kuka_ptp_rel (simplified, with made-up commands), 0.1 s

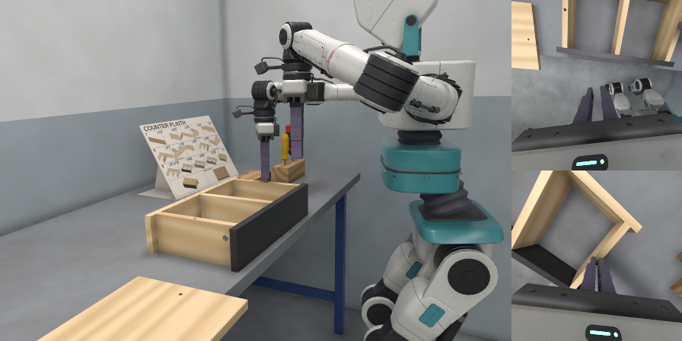R joints 91 11 -87 79 -90 93 -126, 488 -7 124, 1 0 -100, 26 -97 0, 6. L joints 108 67 -81 120 -71 108 -123, 353 292 248, 0 0 -100, 0 -100 0, 18. Torso joints 317. Base. Camera 246 1254 420, 21 -95 -21, -98 -20 -3

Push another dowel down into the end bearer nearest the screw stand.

R: PTP_REL {A1 -0.05, A2 -0.09, A3 -0.04, A4 -0.06, A5 -0.04, A6 -0.05, A7 0.03}
R: GRIP(0.3)
